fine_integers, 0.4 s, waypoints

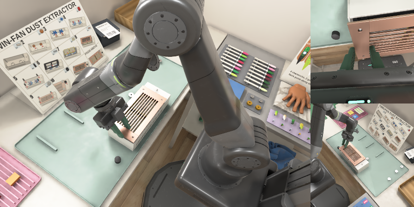R 413 90 101, -51 -5 -86, -1 -100 6, 32. Base. Camera 205 380 790, 21 -54 -82, -85 -51 12
41328,8975,10071,29780,-429,-8072,3151,0,0,0

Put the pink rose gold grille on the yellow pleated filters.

41353,8926,9245,29724,-452,-8045,1566,16,-4,3
